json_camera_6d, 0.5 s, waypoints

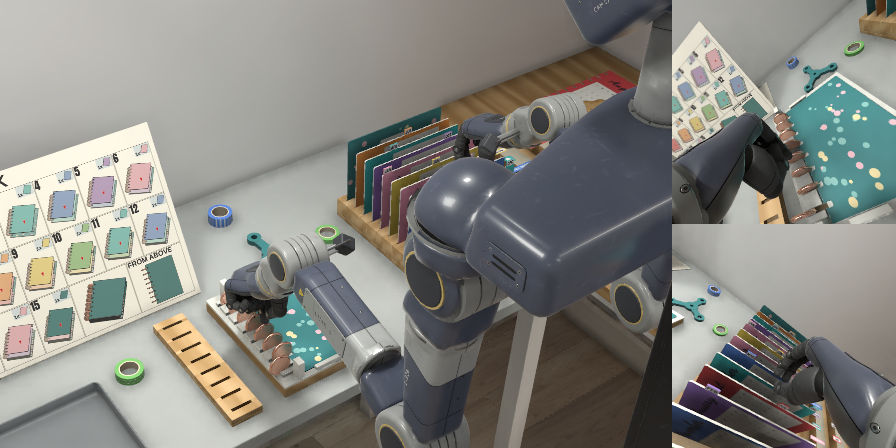R 227 -93 1845, -14 67 73, -57 -66 49, 4, tips 15 37 125, 24 56 125, 6 56 125, -10 40 66, -21 39 60. L -112 147 1701, -3 78 62, 59 52 -62, 0, tips 21 -44 80, 17 -48 124, 6 -44 75, -10 -40 66, -22 -38 60. Base. Camera 2049, 3 -78 -62
{"right": {"position": [0.227, -0.093, 1.845], "rotation": [-0.808, 0.345, -0.477, -0.571, -0.657, 0.492], "gripper": 0.004, "thumb": [0.015, 0.037, 0.125], "index": [0.024, 0.056, 0.125], "middle": [0.006, 0.056, 0.125], "ring": [-0.010, 0.040, 0.066], "little": [-0.021, 0.039, 0.060]}, "left": {"position": [-0.112, 0.147, 1.701], "rotation": [0.809, -0.345, 0.475, 0.587, 0.517, -0.623], "gripper": 0.000, "thumb": [0.021, -0.044, 0.080], "index": [0.017, -0.048, 0.124], "middle": [0.006, -0.044, 0.075], "ring": [-0.010, -0.040, 0.066], "little": [-0.022, -0.038, 0.060]}, "base": [0.000, 0.000, 0.000]}

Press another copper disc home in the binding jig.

{"right": {"position": [0.227, -0.092, 1.845], "rotation": [-0.809, 0.342, -0.477, -0.571, -0.650, 0.502], "gripper": 0.004, "thumb": [0.015, 0.037, 0.125], "index": [0.024, 0.057, 0.126], "middle": [0.006, 0.056, 0.125], "ring": [-0.010, 0.040, 0.066], "little": [-0.022, 0.039, 0.060]}, "left": {"position": [-0.100, 0.163, 1.692], "rotation": [0.806, -0.348, 0.479, 0.591, 0.514, -0.621], "gripper": 0.000, "thumb": [0.021, -0.044, 0.080], "index": [0.017, -0.048, 0.124], "middle": [0.006, -0.044, 0.075], "ring": [-0.010, -0.041, 0.066], "little": [-0.022, -0.039, 0.060]}, "base": [0.000, 0.000, 0.000]}
